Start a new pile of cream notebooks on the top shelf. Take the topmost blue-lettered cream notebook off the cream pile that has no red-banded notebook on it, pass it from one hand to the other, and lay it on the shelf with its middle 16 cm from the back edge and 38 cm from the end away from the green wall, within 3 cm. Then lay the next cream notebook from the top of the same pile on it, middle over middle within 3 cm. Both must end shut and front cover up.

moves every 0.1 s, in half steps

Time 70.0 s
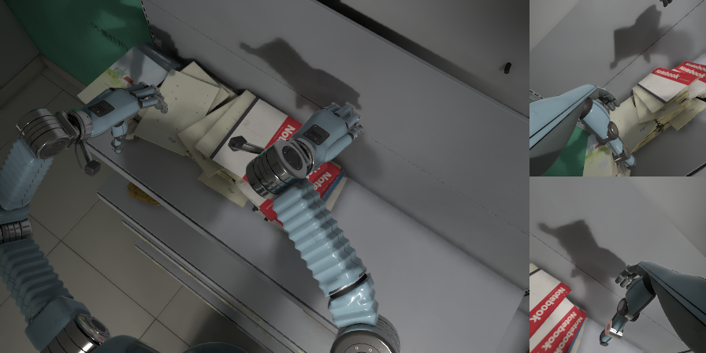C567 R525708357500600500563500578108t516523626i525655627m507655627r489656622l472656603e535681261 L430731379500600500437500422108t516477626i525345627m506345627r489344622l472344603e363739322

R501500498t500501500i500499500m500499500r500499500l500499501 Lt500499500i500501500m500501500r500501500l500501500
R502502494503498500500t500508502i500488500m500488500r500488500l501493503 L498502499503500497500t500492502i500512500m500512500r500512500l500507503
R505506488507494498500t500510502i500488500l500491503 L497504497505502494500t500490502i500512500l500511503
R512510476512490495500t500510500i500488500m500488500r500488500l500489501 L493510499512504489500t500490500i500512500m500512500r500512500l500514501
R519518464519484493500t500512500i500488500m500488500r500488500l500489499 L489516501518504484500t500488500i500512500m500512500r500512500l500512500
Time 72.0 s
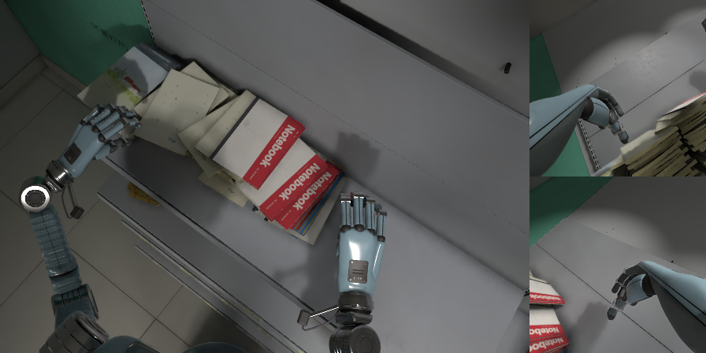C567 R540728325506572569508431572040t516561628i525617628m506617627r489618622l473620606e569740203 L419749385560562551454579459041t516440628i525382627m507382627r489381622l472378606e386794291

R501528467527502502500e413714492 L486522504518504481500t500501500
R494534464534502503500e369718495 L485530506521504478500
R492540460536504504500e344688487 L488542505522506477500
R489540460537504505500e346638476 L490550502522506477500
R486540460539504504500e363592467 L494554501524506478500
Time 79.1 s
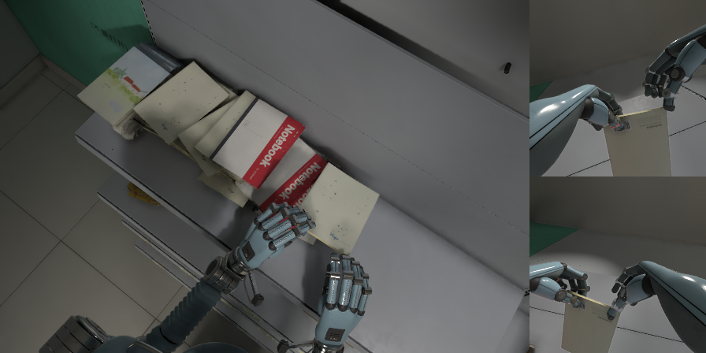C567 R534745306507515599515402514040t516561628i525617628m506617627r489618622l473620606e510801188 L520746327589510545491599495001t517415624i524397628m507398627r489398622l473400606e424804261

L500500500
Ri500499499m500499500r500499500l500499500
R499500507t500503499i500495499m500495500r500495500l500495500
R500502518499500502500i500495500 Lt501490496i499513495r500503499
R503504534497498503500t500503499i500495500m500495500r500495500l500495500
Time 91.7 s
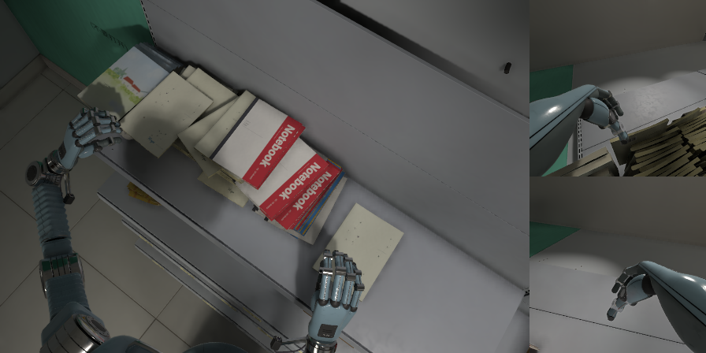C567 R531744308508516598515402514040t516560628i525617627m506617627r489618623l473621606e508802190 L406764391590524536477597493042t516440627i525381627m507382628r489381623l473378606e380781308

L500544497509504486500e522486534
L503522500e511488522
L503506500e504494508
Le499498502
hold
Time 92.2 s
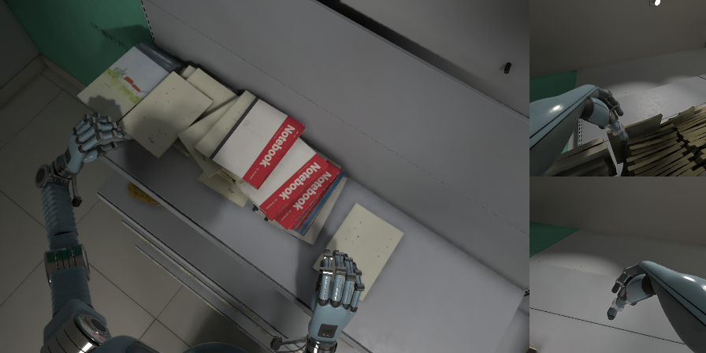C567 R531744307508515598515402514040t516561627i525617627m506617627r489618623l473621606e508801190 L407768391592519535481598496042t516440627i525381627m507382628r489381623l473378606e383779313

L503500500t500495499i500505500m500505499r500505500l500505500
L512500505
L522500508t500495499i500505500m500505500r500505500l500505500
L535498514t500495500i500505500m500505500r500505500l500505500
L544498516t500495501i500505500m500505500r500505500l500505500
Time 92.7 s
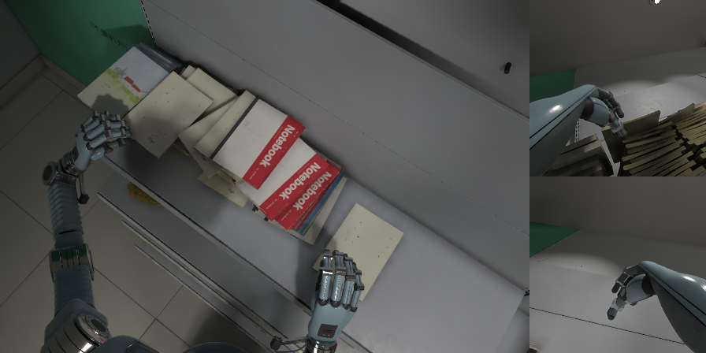C567 R531744308508515598515402514040t516561627i525617627m506617627r489618623l473621606e508802190 L413768393592519535481598496027t517433627i525388627m507389627r489388623l472386606e386780313

L535500511t500495500i500505500m500505500r500505500l500505500
L520500507t500495499i500505500m500505500r500505500l500505500
L507500504i500505500m500505500r500505500l500505500
L502500501i500505500m500505500r500505500l500505500
Li500505500m500505500r500505500l500505500
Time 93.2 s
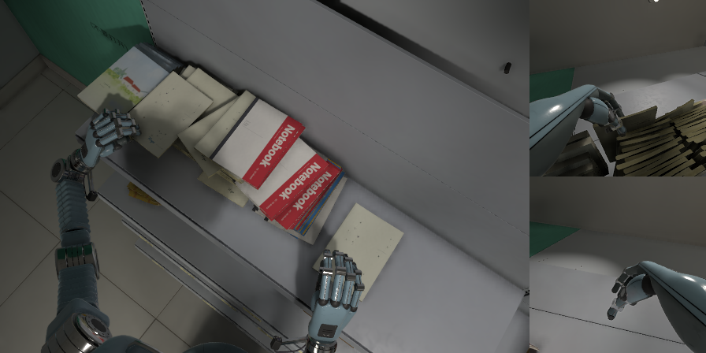C567 R531744308508515598515402514040t516561627i525617627m506617627r489618623l473621606e508802190 L417768395592519535481598496013t517426626i525396627m507396627r489396623l472394606e389780315

Li500505500m499500500r500505500l500505500
Lt499500499i500505500r500505500l500505500
Lt499495499i500500499m500501500r500501500
Lt500490498i500502499m500503500r500502499
Lt501485496i499505498m500505499r500502499
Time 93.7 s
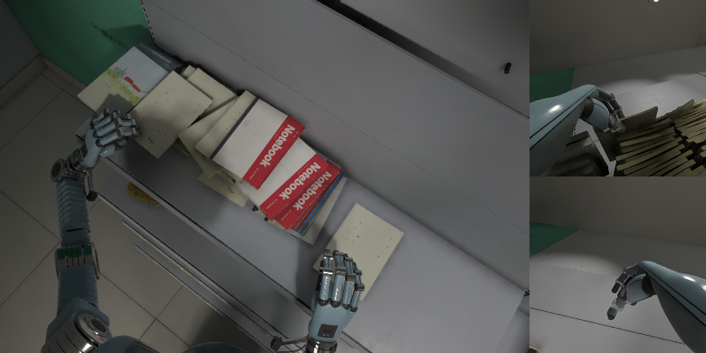C567 R531744307508515598515402514040t516561627i525617627m506617627r489618623l473621606e508802190 L417768395592519535481598496004t516420626i525399627m506398627r489399623l472399606e388780315

Lt502485494i499508498m500505499r500503499
hold
Lt501487495i499509498m500506499l500501500
Lt501488495m500506498
L498500499
L493500499
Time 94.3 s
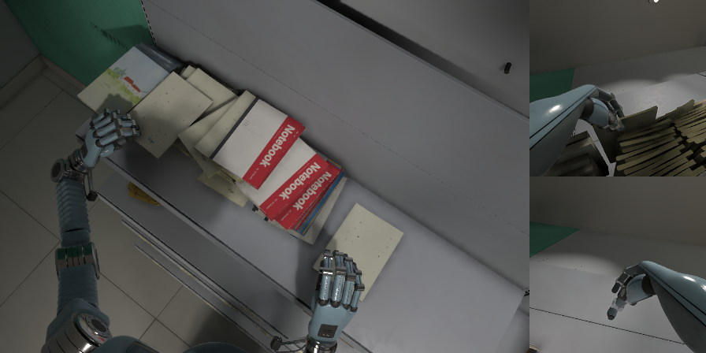C567 R531744307508515598515402514040t516561627i525617627m506617627r489618623l473621606e508802190 L417768395592519535481598496002t516418625i525400627m507398627r489399623l472400606e389780315

L487496500500500500500
L480486499500500497500
L474470497501500493500
L480448493502500488500
L489430491503500484500
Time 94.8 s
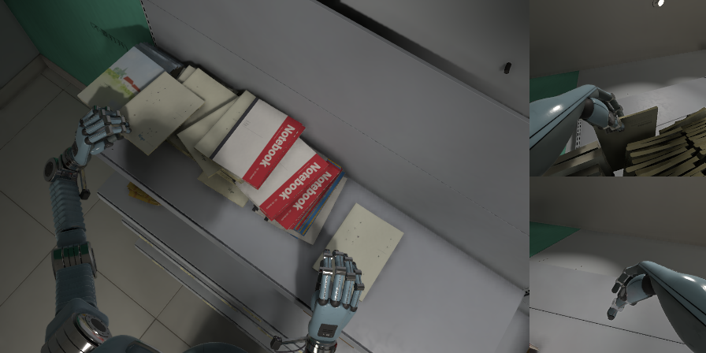C567 R531744308508515598515402514040t516561627i525617627m506617627r489618623l473621606e508802190 L411761394593514535486599497001t516417625i525399627m507399627r489400623l472400606e387780314

L497424487504500483500e523524485
L506428484504500483500
L529444475504500485500i498511496r500503499l501502500
L553460464503498490500
L574476455
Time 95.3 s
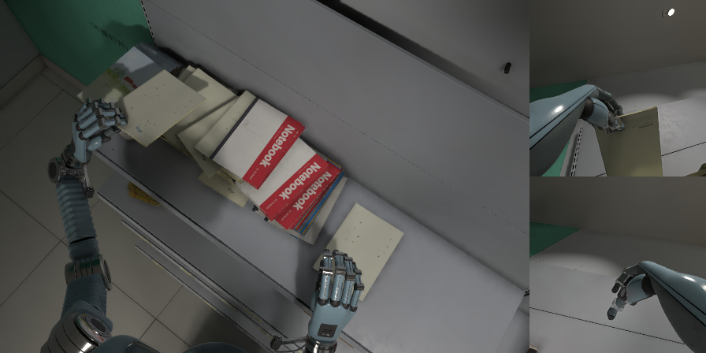C567 R531744308508515598515402514040t516561627i525617627m506617627r489618623l473621606e508802191 L417744388593501536499600500001t517417625i525398628m507400627r489401622l473401606e395789307

L586488447e547546443
L592492446500498497500e549542442
L593492445e552536444
L591492443e543528445
L591492443503500500500e539522447
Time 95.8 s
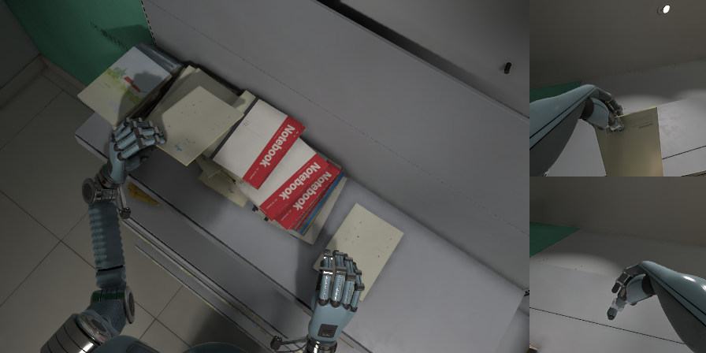C567 R531744308508515598515402514040t516561627i525617627m506617627r489618623l473621606e508802191 L439742376593501538500600499001t517417625i524398628m507400627r489401622l473401606e407800291

L590494445503498500500e544518451
L592492446e551514451
L592492446e551510451
L592494446501498498500e537508453
L589494446e510508456
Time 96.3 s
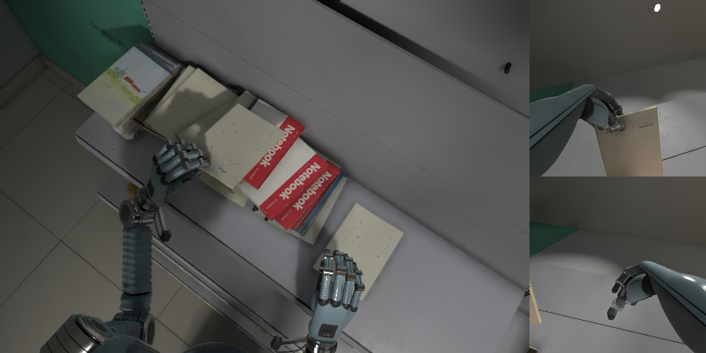C567 R531744308508515598515402514040t516561627i525617627m506617627r489618623l473621606e508801190 L467740360592500540500600499001t517417625i524398628m507400627r489401622l473401606e419804277

L590496445502500501500e497506463
L590502445500498503500e495504465
L589508444499498504500e493502468
L589512444498498506500e489502475
L589512444498498506500e488500483
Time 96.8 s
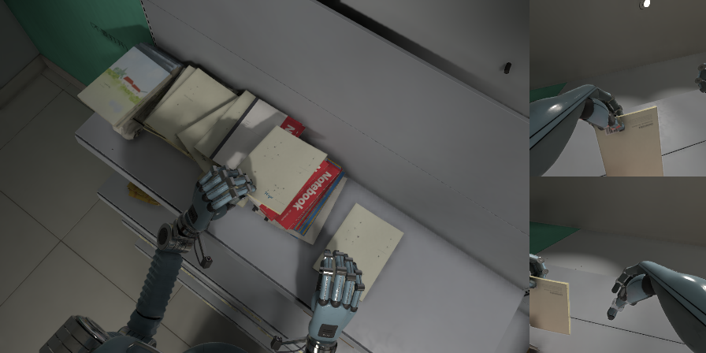C567 R531744307508515599515402514040t516561627i525617627m506617627r489618623l473621606e508802191 L489740346591503542498600498001t517417625i524398628m507400627r489401622l473401606e419805267

L589514444499498507500e493500489
L589514444499498507500t500490496i499512495r500502500l499501500e504500493
L584514445498498506500e511500493
L579512449498500506500e517500496
L560512462e514500499
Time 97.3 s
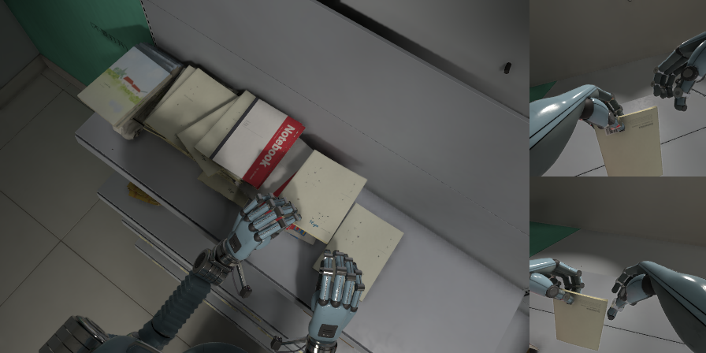C567 R531744307508515598515402514040t516561627i525617627m506617627r489618623l473621606e508802190 L513743331589508544493600495001t517417625i525399627m507400627r489402623l472401606e421804264

L539508475500500503500e507500504
L517504488r500503499l501499500e502500504
Le499500504
hold
Ll500501499
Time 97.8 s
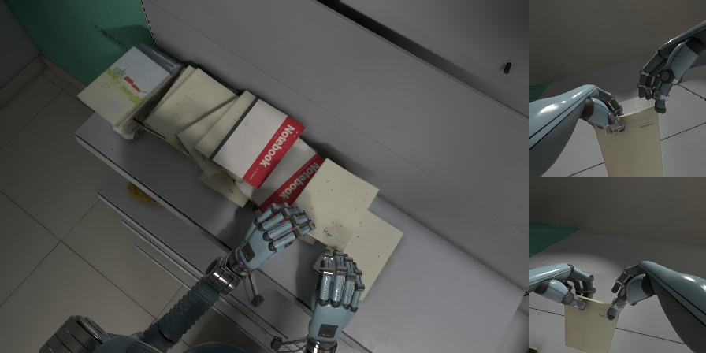C567 R531744307508515598515402514040t516561627i525617627m506617627r489618623l473621606e508802190 L520745327589510545491599495001t517417625i525399627m507400627r489402623l472400606e422804264

hold
hold
L499500502
L497502500
L497500500
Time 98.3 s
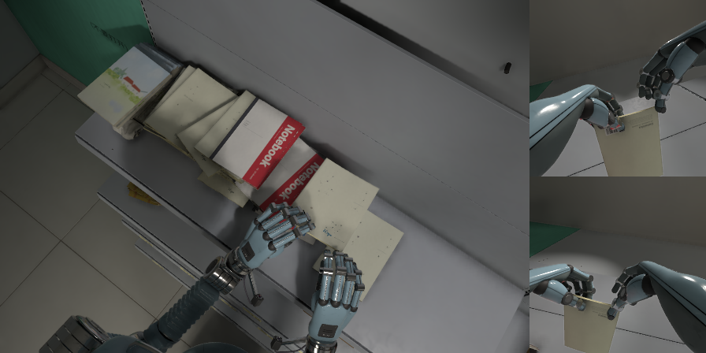C567 R531744308508515598515402514040t516561627i525617627m506617627r489618623l473621606e508802190 L520745327589510544491599495001t517417625i525399627m507400627r489402623l472401606e422804264

hold
hold
L500500500
R501500506t500504499i500495500m500495500r500495500l500495500
R500500516498500499500
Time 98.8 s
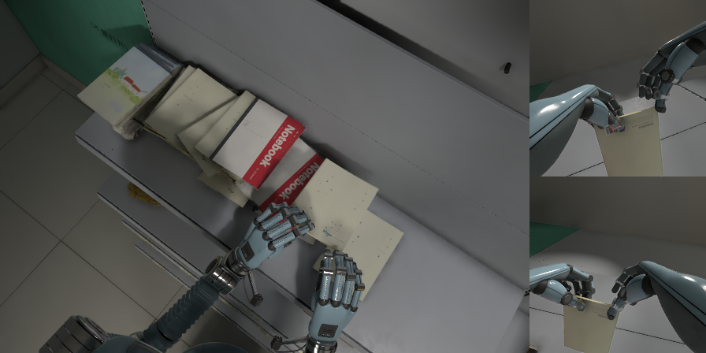C567 R531744308508515598515402514039t516561627i525617627m506617627r489618623l473621606e508802191 L520745327589510544491599495001t517417625i525399627m507400627r489402623l472401606e422804264

R500502531497500497500t500504499i500495500m500495500r500495500l500495500
R503502544495500496500t500505500i500495500m500495500r500495500l500495500
R503502544497500495500t500505501i500495500m500495500r500495500l500495500
R502502533t500505500i500495500m500495500r500495500l500495500
R502500517498500499500t500505499i500495500m500495500r500495500l500495500
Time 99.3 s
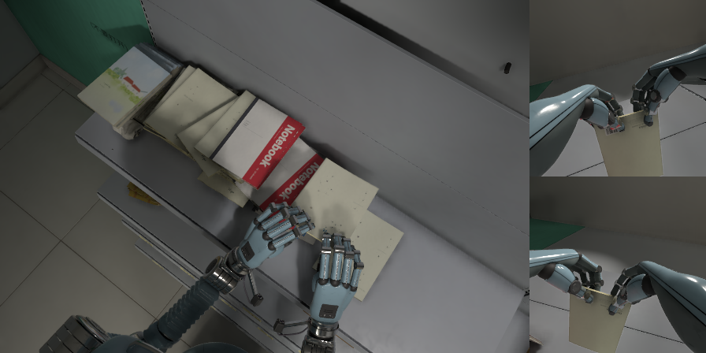C567 R532745318508518598512402517021t516570627i525607627m506608627r489609623l473611606e512802200 L520745327589510545491599495001t517417625i525399627m507400627r489402623l472401606e422804264

Ri500495500m500495500r500495500l500495500
R500500500i500495500m500495500r500495500l500495500
Ri500495500m500495500r500495500l500495500
Rt500500499i500495500m500495500r500495500l500495500
Rt499505500i500495500m500495500r500495500l500495500
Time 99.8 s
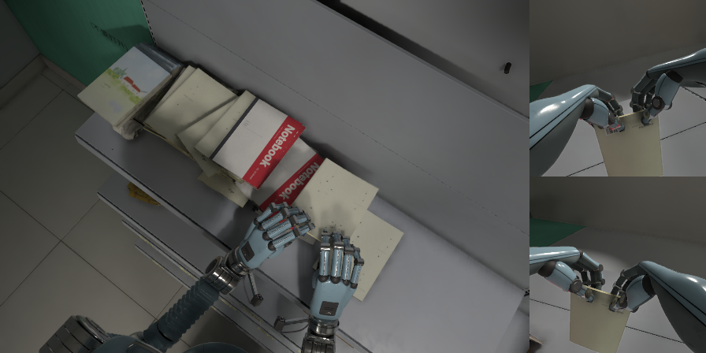C567 R532745319508518598512402517009t517575626i525600627m506600627r489601623l472603606e512802200 L520745327589510544491599495001t517418625i525399627m507400627r489402623l472401606e422804264

Rt499505500i500501500m500495500r500495500l500495500
Rt500504500m500495500r500495500l500495500
Rt500496500i499497499m500500499r500495500l500496500
Rt501502498i499492498m500498498r500498499 Lt500495498i499506498m500502499r500501500
R500498500t501509495i499489497m500496497r500498499 L498496499t500499500i500499500m500500501r500501500
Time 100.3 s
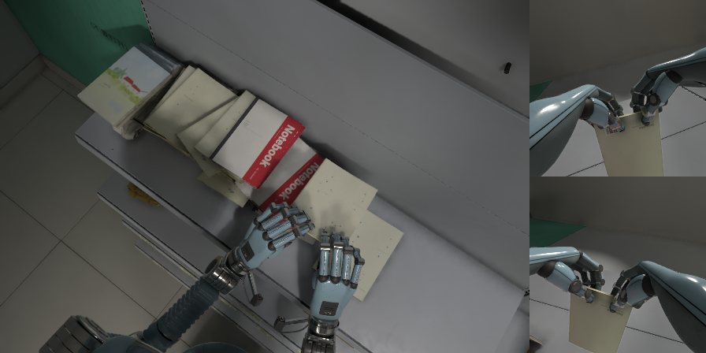C567 R532745319508518598512402517006t516575627i525598627m506597627r489595623l472596606e512802200 L520745327589511544491599495001t516418625i525399627m507400627r489402623l472400606e422804264

R500496500t501512495i499491497r500497499 L500494500t500502500i500498500m500498500r500498500l500498500
R498494499m500497499r500498499 L500494500t500503500i500496500m500495500r500495500l500496500
Ri498491497 L500494500t500505501i500490500m500490500r500489500l500487500
Rt501509498r500498500 Lt500521502i500478500m500485501r500481500l499477501
Ri498490497 Lt501535501i500470500m500471500r500475500l499468501
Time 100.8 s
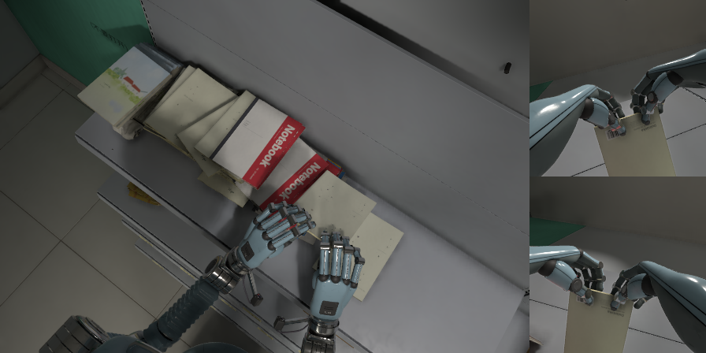C567 R532744319508518598512402517002t517578624i525597627m506595626r489593622l472596606e512802201 L520744327589510544491599495016t516425627i525391628m507392627r489394623l472391606e422804264

L497500500t500538497i500476499m500475500r500479501l501474500
L487500497t500520498m499482499r500483500
L472500493t499506499r500489499l501495499
R505506494 L454498496500500503500t499501500
R514518483500502497500 L439496504m500499500r500497499
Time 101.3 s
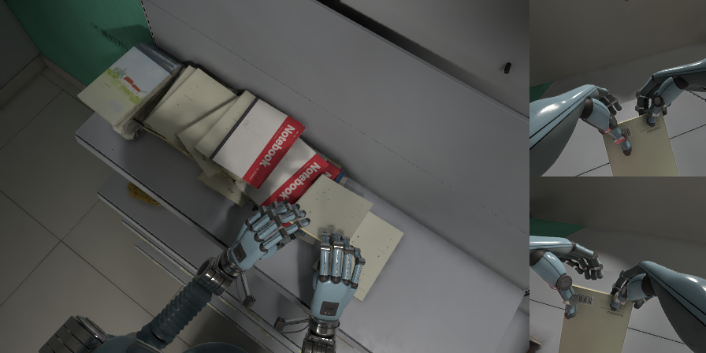C567 R532745318508518598512402517002t517577625i525597628m506595626r489594623l472596606e512801200 L514744326589511544490599495079t516459627i525363627m506363627r489363623l473360606e416805264

R528536469498502493500 L428494521497500503500l500499500
R544552456498504493500 L426490539496500507500
R552560450498504493500 L436490543496500507500
R551564448496504492500 L452492536496500505500
R546566455494502492500 L474496522
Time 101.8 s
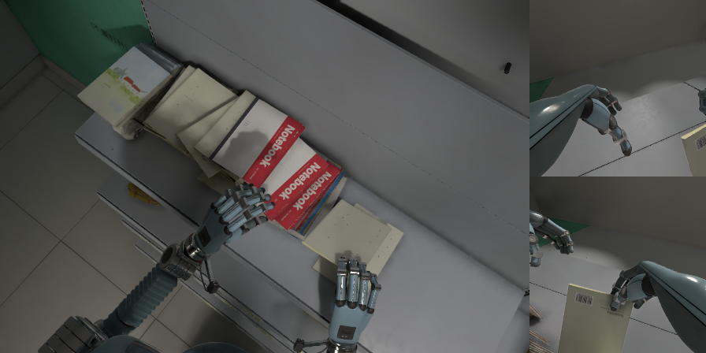C567 R544759307513520597506402520002t517577625i525597628m506595626r489594623l472596606e519797185 L497742335588517543485599492080t516459627i525362627m506363627r489362623l473359606e398803271

R534562466491502495500 L491498508
R522556480488502498500t500509497r500497498
R508552491487502500500
R500542497487500500500
R499528502490500502500
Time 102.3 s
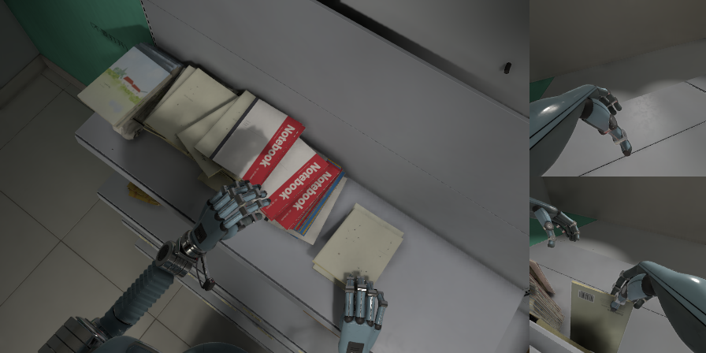C567 R549773301514528595504404528002t516577625i525596627m506595626r489593622l472596606e521793177 L495742336588517544485599492080t516459627i525362627m506363627r489362623l473359606e398802272

R499516502493502502500
R499508502494502501500
hold
hold
R502506501490498502500t500509499i499492497m500498499r500498499
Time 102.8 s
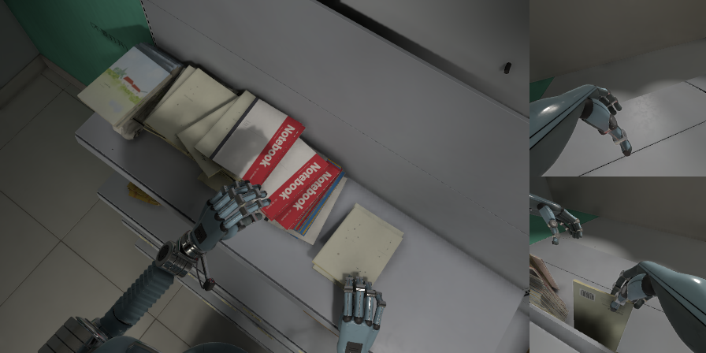C567 R549776301514532594505405531003t516576625i525597627m506596626r489593622l472596606e520794177 L496742336588517544485599492080t516459627i525362627m506363627r489362623l473359606e398802272

R500512500482498503500t500503501i500497500m500499500r500499500
R500518500475500502500t500499499i500501500m500501500r500501500l500501500
R497518500473500504500t500498499i500504500m500503500r500503500l500504500 L500500500
R499510502482500503500t500498499i500505500m500505500r500505500l500506500
R500504500492500501500t500482502i500519501m500518501r500525500l498525501
